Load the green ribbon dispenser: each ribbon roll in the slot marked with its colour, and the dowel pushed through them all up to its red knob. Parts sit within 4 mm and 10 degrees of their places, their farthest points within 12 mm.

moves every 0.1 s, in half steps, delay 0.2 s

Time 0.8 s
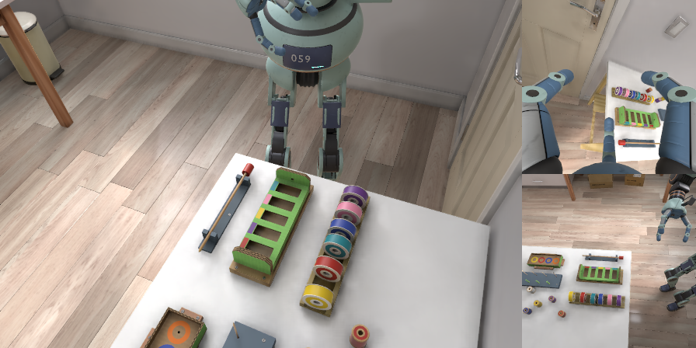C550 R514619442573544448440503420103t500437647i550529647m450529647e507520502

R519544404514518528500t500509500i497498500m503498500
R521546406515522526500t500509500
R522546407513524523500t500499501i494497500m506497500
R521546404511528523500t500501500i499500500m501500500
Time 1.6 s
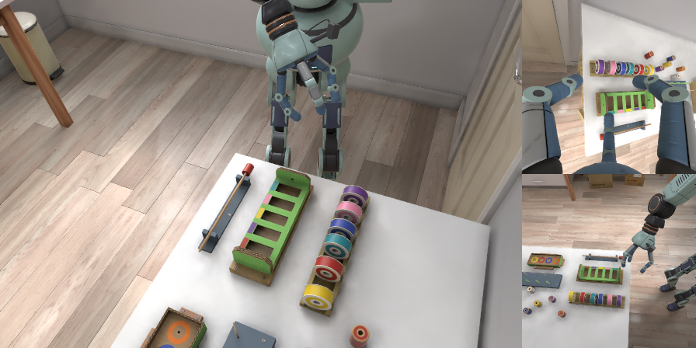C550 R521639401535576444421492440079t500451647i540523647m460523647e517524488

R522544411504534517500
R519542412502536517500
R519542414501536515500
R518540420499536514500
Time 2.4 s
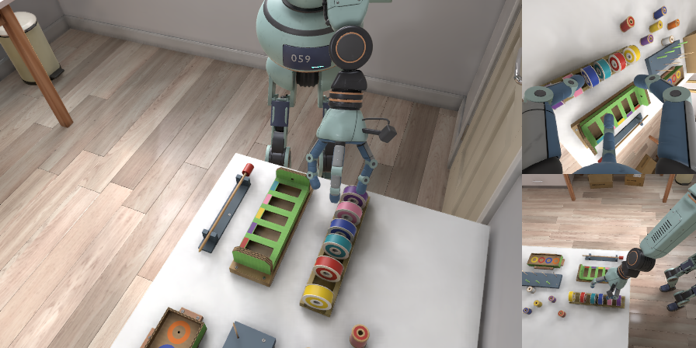C550 R528658364487581442405473484081t500451647i542524647m458524647e531543462

R507518467497518505500
R502508482
R499504494498502502500
R500500498
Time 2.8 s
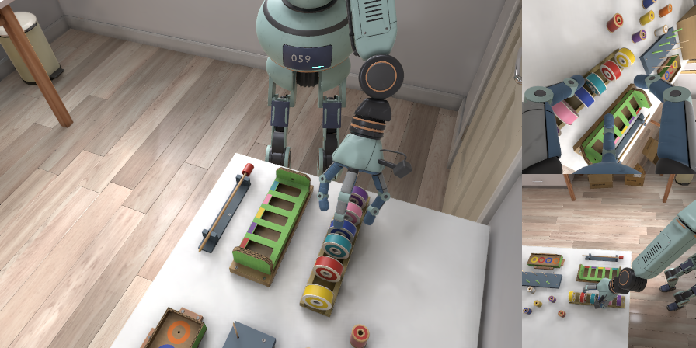C550 R529663354473578444405469501081t500451647i542524647m458524647e537554454

hold
hold
hold
R495508495
R492516488
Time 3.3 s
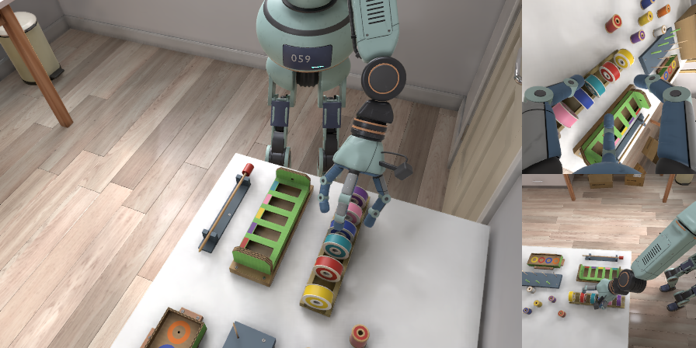C550 R529663354473578443405468502081t500451647i542524647m458524647e537555453

R486530479
R482542471
R483552476
R489552483500500500500t500506500i495497500m505497500
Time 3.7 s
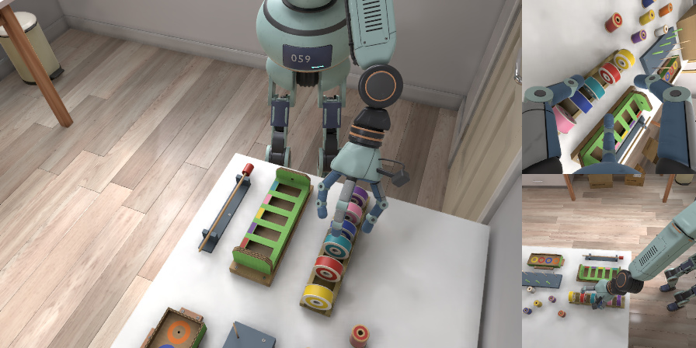C550 R528666351473578443405468502081t500451647i542524647m458524647e537559451

R496542491t500512500i490494500m510494500
R499528496t500512500i490494500m510494500
R500512500t500502500i498499500m502499500
Rt500506499i493496499m507496499
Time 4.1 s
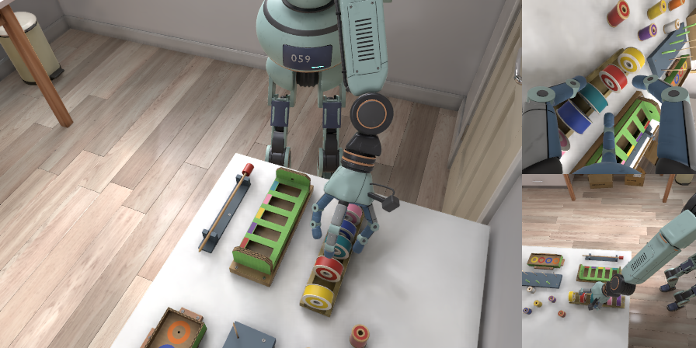C550 R525677347473578443405468502071t500457647i538522647m462522647e536568446

Rt500509498i488493497m512493497
Rt500512497i485492496m515491496
hold
Rt500513497i492496498m512488496
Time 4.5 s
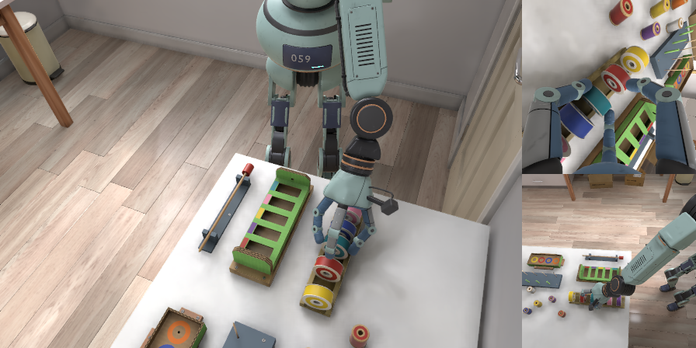C550 R525678347473578443405468502055t500464647i529517646m469520646e536569445

R500498500t500510498i499499500m507488497
R500488500t500507499i503502502m503489499
R498474502m504489498
R489450506498500502500t500507498
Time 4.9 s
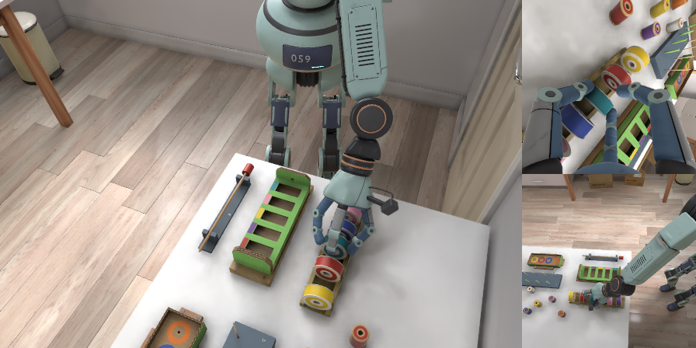C550 R525678347473578443405468502043t500466646i518511643m473521646e536569445

R479432512493500503500i501500500
R472426525491500504500
R467436540489500506500
R466460554490500506500t500509497i498499499m508489496
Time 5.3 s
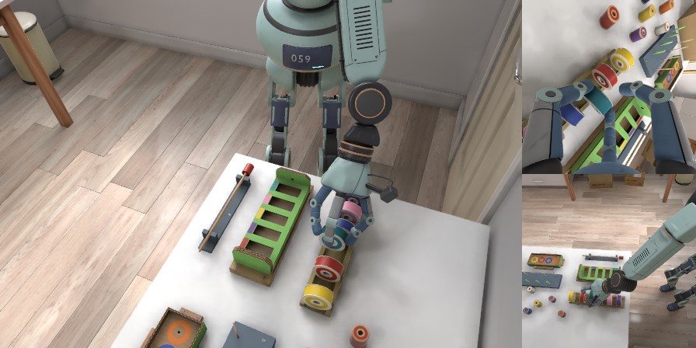C550 R523669349472576441405467502047t500466647i522513645m470519647e534562449

R468486563493500505500t500510497i497498499m509488496
R466500570493500505500t500511497m510488496
R462502580491500504500t500512497i497498499m511487496
R460502588491500504500t500511497i498499499m510487496
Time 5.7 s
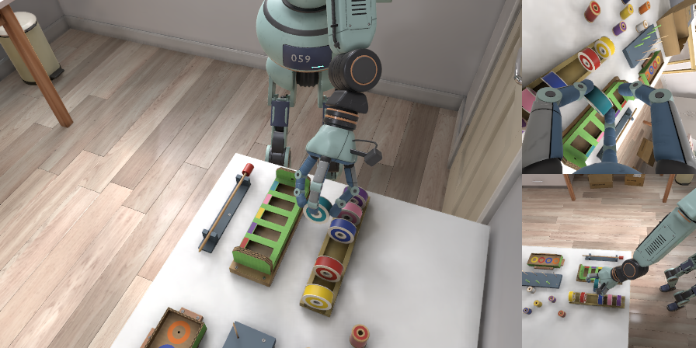C550 R516659359470570436407464504046t500466646i520512644m471519647e531549457

R462506590490500506500t500509498i500501500m509488496
R463528574491500504500t500507498i503502501m507489497
R471546549t500506499i505503502m505491498
R480546526500500502500t500505499i505503502m504491498
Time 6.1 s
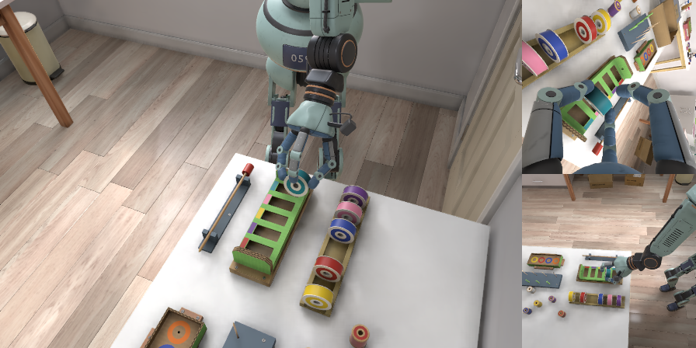C550 R508659378468565431408462506043t500466646i518510643m471519647e528542463

R489532512i503501501
R495516505t500507498i501500500m505491498
Rt500509497i498499499m508490497
Ri497498498m509490496
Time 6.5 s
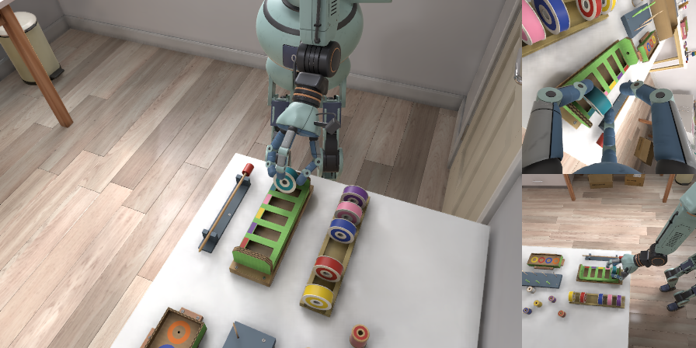C550 R504668385468563429408461507048t500465647i523513645m469518647e525547459

Rt500510497i497498499m510489496
Rt500511497i496497498m512488495
R506500499500498500500t500512497i496498499m513487495
R510502500500496500500m512487495
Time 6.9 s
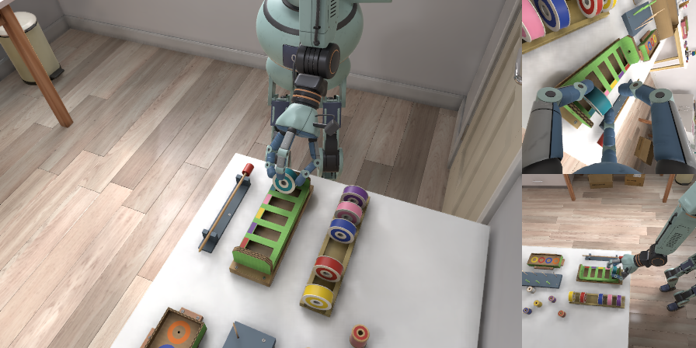C550 R503668385468563429408461507046t500466646i521512644m470518647e525547459

R508506502t500510497i499500500m511487495
R503510503t500508498i503502501m508489497
R503510507t500506499i505503502m505490498
R504508509t500505499i506503502m504492498
